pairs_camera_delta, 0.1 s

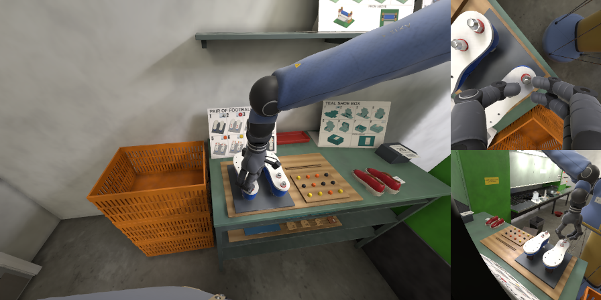R 103 131 597, 1 77 63, -61 50 -61, 17, tips 0 -20 159, 15 19 160, -15 19 160. Base. Camera 639, 0 -77 -64

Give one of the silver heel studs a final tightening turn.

position x=+0 y=+6 z=+5 rotation rx=+0.5 ry=+0.3 rz=+0.4 grip=+1 thumb thumb_x=+0 thumb_y=+0 thumb_z=+0 index index_x=+0 index_y=+0 index_z=+0 middle middle_x=+0 middle_y=+0 middle_z=-1
